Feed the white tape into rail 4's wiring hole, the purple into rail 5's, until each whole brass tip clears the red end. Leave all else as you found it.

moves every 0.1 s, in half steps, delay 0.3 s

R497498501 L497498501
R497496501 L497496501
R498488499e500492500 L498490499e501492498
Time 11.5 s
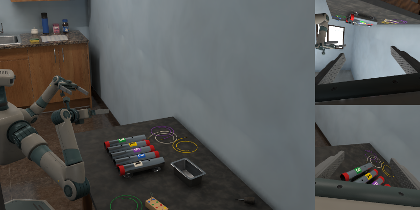C524 R425704671552529581584463460128e409758580 L373730804570507429566530569128e271786828

R496480498e500482500 L498480499e501482498
R496468498e500472500 L496468498e501472498
R496460500e500462500 L496460500e500462500
R497450501e500452500 L497450501e502454501
R497440501e499442497 L497442501e504446502
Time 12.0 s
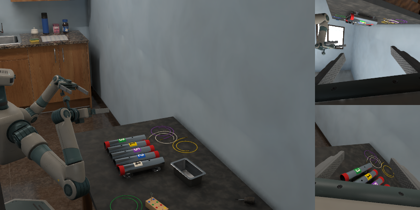C524 R425702671551529581584463460128e409755580 L373728804570507429566530569128e271783828

R497436501e500436496 L498436499e505442503
R496440500e499440497 L498440499e504444502
R496444498e500446500 L498442499e502446501
R498446499e500448500 L497446501e500448500
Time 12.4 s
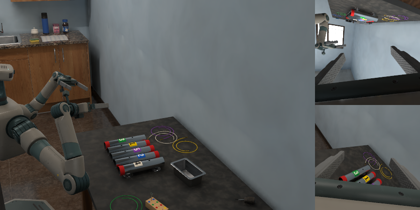C524 R425693671551529581584463460128e409745579 L373719804570507429566530569128e271774829

R498446499e500448500 L496446500e500448500
R497448501e500452500 L496450500e501452498
R496446500e500450500 L496448500e501450498
R496446500e500448500 L498446499e503448499
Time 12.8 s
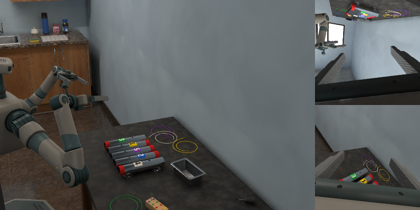C524 R425683671551529581584463460128e409735579 L373709804570507429566530569128e272764829

R496446500e500450500 L498446499e502448501
R497450501e500452500 L498450499e500450500
R498448499e500450500 L497448501e500450500
R498448499e500452500 L497450501e501450498
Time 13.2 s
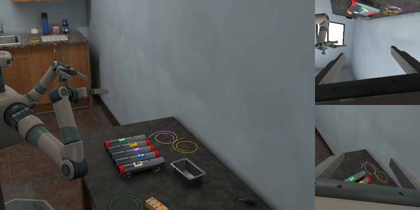C524 R425674671551529581584463460128e409726579 L373700804570507429566530569128e272755829

R496446498e500450500 L496446500e503450499
R496448500e500452500 L496448500e501452498
R496448500e500450500 L496448500e503450499
R497446501e500448500 L498448499e502448501
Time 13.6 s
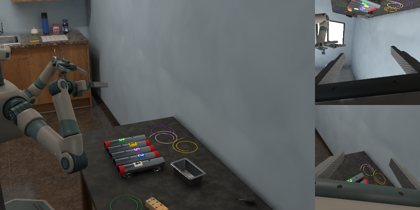C524 R425665671551529581584463460128e409717579 L373691804570507429566530569128e271746829

R497446501e500448500 L498446499e502448501
R496446500e500450500 L498448499e502450501
R496448500e500452500 L496450500e503452499
R496452498e499454502 L496452500e501454498
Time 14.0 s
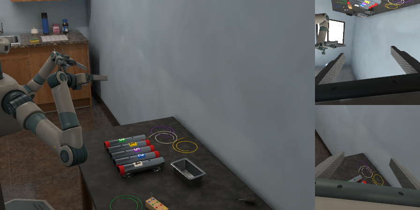C524 R425656671551529581584463460128e409708579 L373682804570507429566530569128e272737829

R498452499e499454502 L496450500e501452498
R497448501e500450500 L497448501e503448499
R496446500e500448500 L497446501e503448499
R496448500e500450500 L497448501e501448498
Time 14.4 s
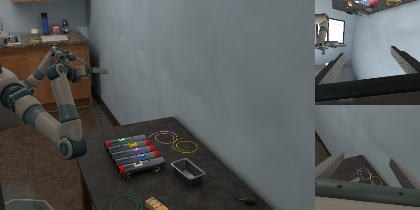C524 R425647671551529581584463460128e409700579 L373673804570507429566530569128e271729829

R496454500e500458504 L496454498e499452497
R496462500e500466504 L496462498e497460496
R496472500e500476504 L498472499e499472497
R498482499 L497484501
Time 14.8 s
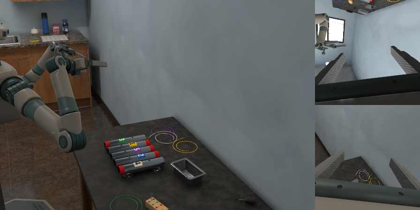C524 R425638671551529581584463460128e409691579 L373664804570507429566530569128e271720829

R498490499
hold
hold
hold
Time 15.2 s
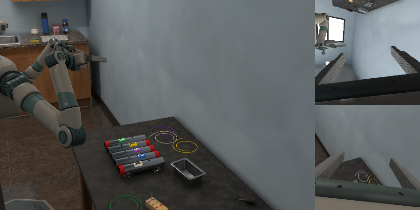C524 R425634671551529581584463460128e409688580 L373660804570507429566530569128e271716828

B501497498
B502491494
B504482487
B506473481
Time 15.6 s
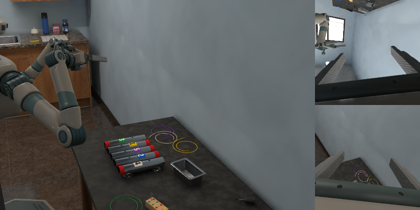C524 R425634670552529580584463460128e410688579 L373660804570507429566530568128e272716828

B508464475
B509456470
B510449465
B511444461
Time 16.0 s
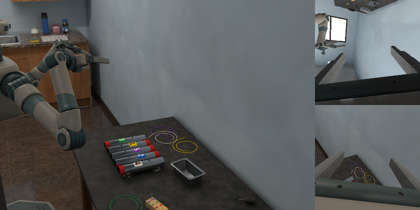C524 R433633656556529577581463455128e413688566 L388660792566507425570530565128e289716822

B511439457
B512436455
B512434453
B513433453
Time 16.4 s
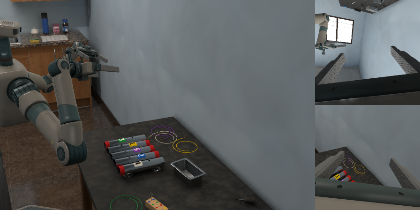C524 R448634623565529570576463446128e418688535 L420660763557507418577530556128e325716804

B513433453
B512434454
B511437456
B511442459
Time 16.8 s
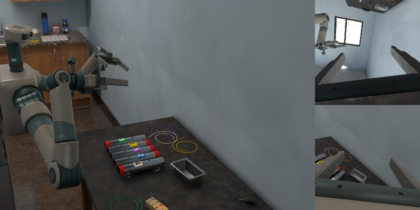C524 R462634580574529561567463436128e419688498 L454660723544507411584530544128e365716778

B511448463
B510454468
B508461473
B506469478
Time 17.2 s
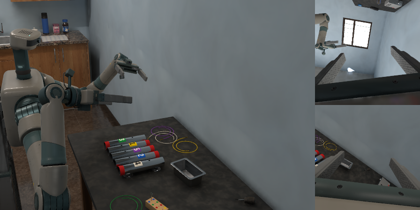C524 R468634540581529551558464428128e415687466 L478660683533507406589530533128e397716750

B505478484
B503487491
hold
hold
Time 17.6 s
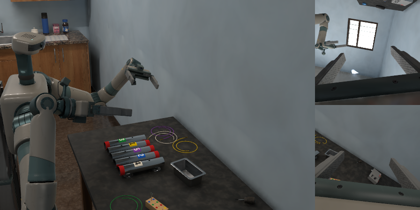C524 R469634519584529545553464424128e411687448 L489660661526507404591530527128e413716733

hold
hold
hold
hold
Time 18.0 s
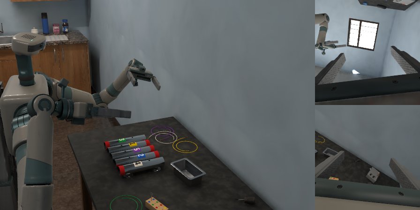C524 R469633519585529544553463424128e411687446 L490660660526507404592530527128e414716731

hold
hold
L497500548495498513460
L498504589491498527460
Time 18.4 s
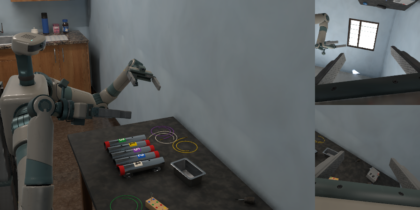C524 R469634518585529545553463423128e411688447 L490660659526507404592530527128e414716731

L498506612483496536460
L497510605480494539471
L500510586478492538500
L503510567478492538500
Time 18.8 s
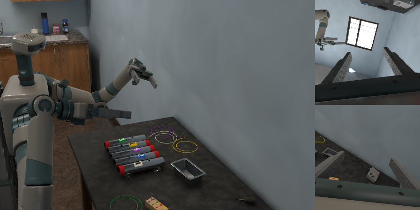C524 R469634518585529545553463423128e411688447 L490661671526506404586543526079e410714736

L505510550476492537500
L507512542476490537500
L508512536475490534500
L507512533475488534500
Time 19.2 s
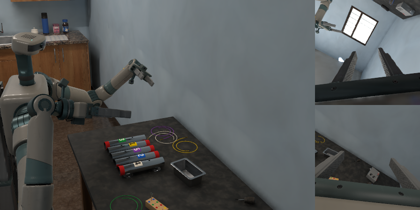C524 R469634518585529545553463423128e411688447 L491663684530499405572566522060e403715740

L510512528475488534500
L512512524474488536500e473522499
L512512520472490535500e476522499
L513514518472490535500e473520499
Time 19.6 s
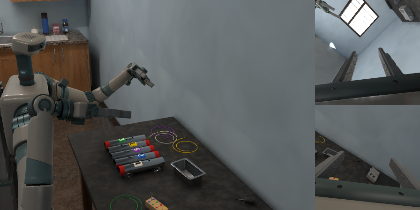C524 R469634518585529545553463423128e411688447 L493665690538492408555582515060e397718742

L514514516473490533500
L512512515472488533500
L512514515472488533500
L513514514470488532500
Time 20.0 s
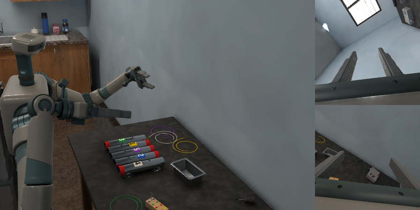C524 R469634518585529545553463423128e411687447 L496668694546486412535594503060e393721742

L513514514470488532500
L512516511470488532500
L512516511470490532500
L512516511468490531500
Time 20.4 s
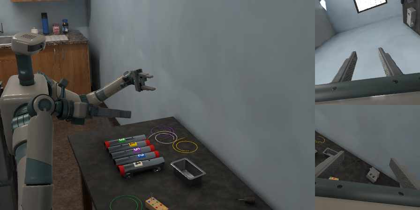C524 R469634518585529545553463423128e411688447 L498670696555481419515598487060e387724743

L511514513469488529500
L510516512467488528500
L510516512467488528500
L508518511467488528500
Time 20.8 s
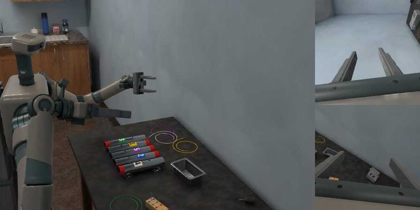C524 R469634518585529545553463423128e411688447 L501674698565477427498595469060e381725744

L509518514467488528500
L507520513467488528500
L506518514467488528500
L506520514465486527500
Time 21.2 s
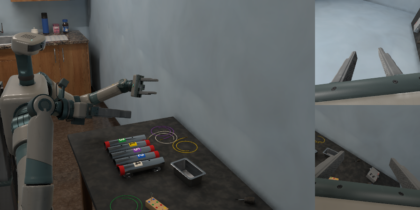C524 R469634518585529545553463423128e411688447 L503677700574476437485585450060e375725746

L503520515465486527500
L504522514466486525500
L503522515468486526500
L503524515468484526500
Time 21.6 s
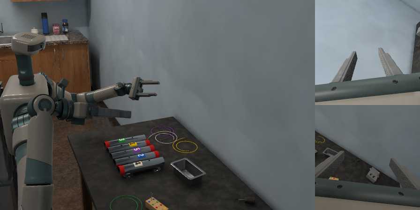C524 R469634518585529545553463423128e411688447 L505681703583477448477569432060e369721750

L500524518468484526500
L499526520468484526500
L499526520468482526500
L498528521470480527500
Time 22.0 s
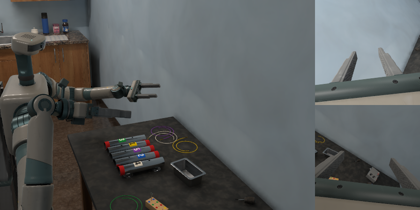C524 R469634518585529544553463423128e411688447 L506685705590482461474550417060e365710758

L497530523469480529500
L496532525471480530500
L496532525473480529500
L496534525473478529500
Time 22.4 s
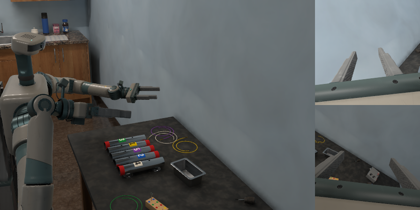C524 R469634518585529544553463423128e411688447 L506690709596490474478528407060e364697763

L496534525475478530500
L498536526476478533500e520466506
L499538527478478534500e522468505
L500538530479478532500e526472502
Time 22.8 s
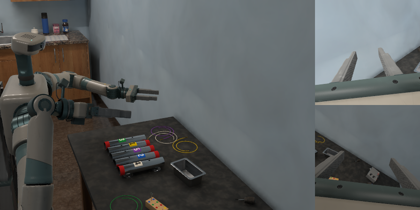C524 R469634518585529544553463423128e411688447 L506696713599504488488508401060e366690765

L501540528479478532500
L503540529480478534500
L503544529480478534500
L505544530481478535500
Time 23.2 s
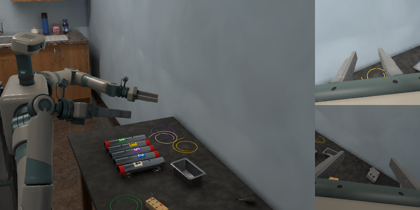C524 R469634518585529544553463423128e411688447 L506703719597523499501493400060e369685766

L506546528481478535500
L504546527481478535500
L503548524481476535500
L499548524481476535500
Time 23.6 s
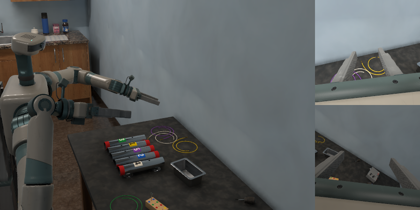C524 R469634518585529544553463423128e411687447 L507711724590543508517483403060e376683765

L498548521481476535500
L496546520481476535500
L493544517482476534500
L490540515482476534500
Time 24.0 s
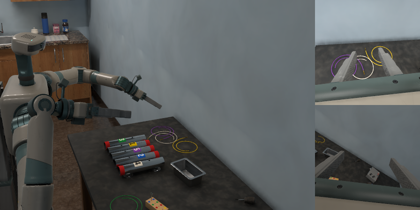C524 R469634518585529544553463423128e411687447 L508720728577563514535477409060e383682763

L485538512482476534500e548492482
L481534510484476535500e548488482
L478530511483476536500
L477528510485474537500
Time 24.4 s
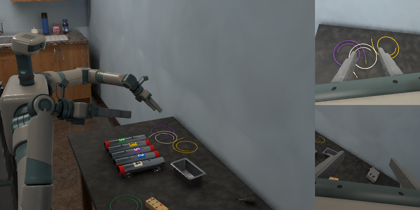C524 R469634518585529544553463423128e411687447 L507728731560579516553476418060e392682760

L478530516485476537500
L482534522487482538460
L485540533486490540500
L488544539483496541500
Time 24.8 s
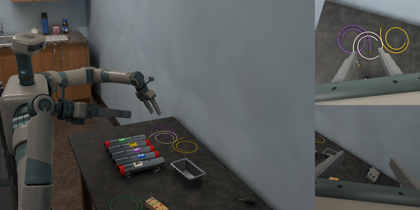C524 R469634518585529544553463423128e411688447 L503734733538591515569483430060e400680757

L491546538482500543500
L492550537481502540500
L496572529487502529500
L497588523494502515500
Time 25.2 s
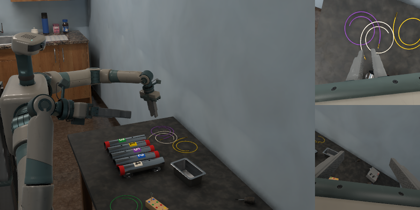C524 R469634518585529544553463423128e411687447 L501742739513599506575494434020e409680752

L497570514
L498534508
L499508502501500498500
hold
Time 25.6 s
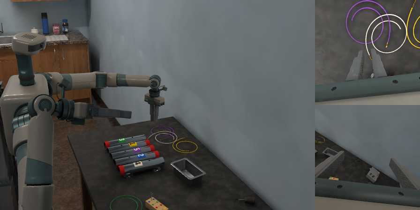C524 R469634518585529545553463423128e411687447 L501755743499600500574500433020e416685746

L497498501500500500500
L497498501
L497502501500500500495
L493524496500496500500
L490550493500492500500
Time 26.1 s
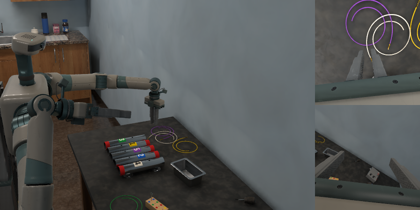C524 R469634518585529545553463423128e411688447 L501757744500600500574500433020e416686745

L487568491500490500500e495532493
L487572491500488500500e495530493
L489564492
L490556493500494500500
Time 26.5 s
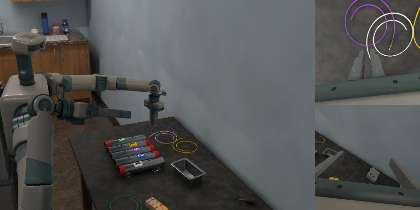C524 R469634518585529545553463423128e411688447 L500764743499600500577500436015e415689745

L495542497499496497500
L496534500
L497520501
L498508499500500500500
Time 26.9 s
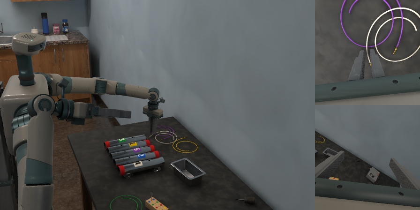C524 R469634518585529545553463423128e411687447 L499775741499600500580500439015e415694744

hold
hold
L498504499500500500485
hold
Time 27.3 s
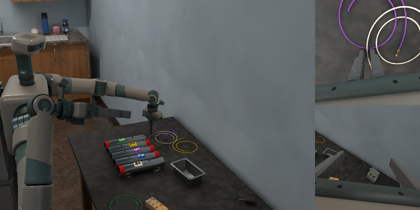C524 R469634518585529545553463423128e411687447 L498777742500600500580500440015e414695743

hold
hold
hold
hold
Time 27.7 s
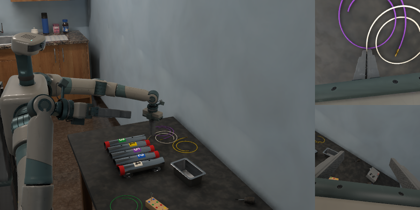C524 R469634518585529545553463423128e411688447 L499777741500600500580500440001e415695743

L496480498500498500500
L494462495500494500500
L492458489500480500500
L488472480500468500500
L486488475500458500500
L488496471500454500500
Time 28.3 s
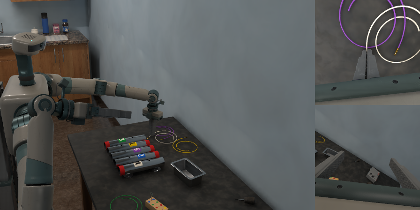C524 R470634518585529545553463423128e411687447 L498773741500600500581500442001e414693745

L493500471500454500500e498502499
L493500471498454499500
L494498472498454499500
L497498471498454499500
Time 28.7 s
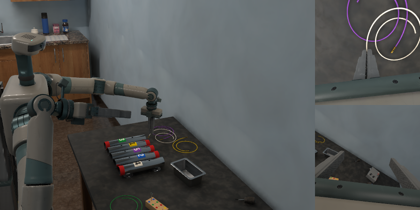C524 R469634518585529545553463423128e411687447 L497771736500600500593500464001e412694745

L501498471500454500500
L504500471499454502500
L506498471499454502500
L509498475500454500500
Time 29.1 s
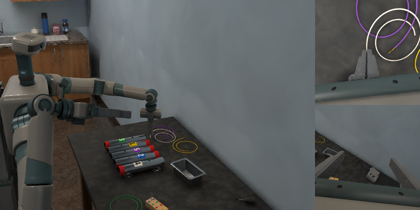C524 R469634518585529545553463423128e411687447 L496771731500600500600500492001e412695745

L509498478500454500500
L511498479500456500500
L513498480500454500500
L515498481501454498500
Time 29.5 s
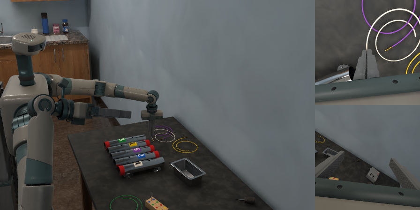C524 R469634518585529545553463423128e411687447 L498771726500600500598500521001e415697742

L519498481501454498500e522502480
L520498483501458498500e522500480
L515498490500470500500
hold
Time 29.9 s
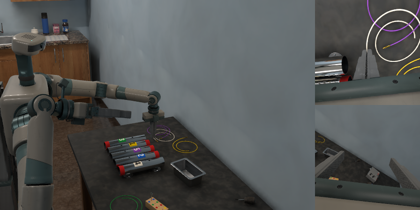C524 R469634518585529545553463423128e411687447 L500771723500600500588500547001e417698739

hold
hold
hold
hold
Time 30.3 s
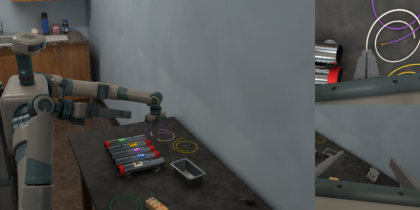C524 R469634518585529545553463423128e411687447 L503771721500600500579500561001e420698738

L496498503
hold
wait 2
L497478505506500497500
L498460512514500494500
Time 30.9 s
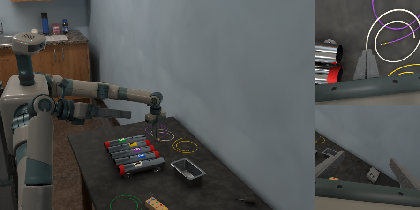C524 R469634518585529545553463423128e411687447 L503771721500600500579500561001e419698738

L500446518519500494500
L500446521519500494500
L500446521519500494500
L500446521519500494500
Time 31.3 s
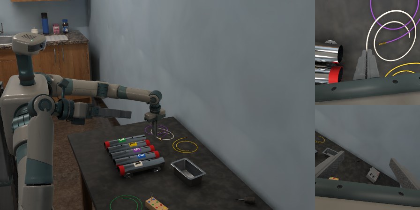C524 R469634518585529545553463423128e411687447 L503766723502600507579494561001e419696740

L500446522519500494500
L500446522516500495500
L500446525514500496500e503470508
L499448527511500497500e503468508
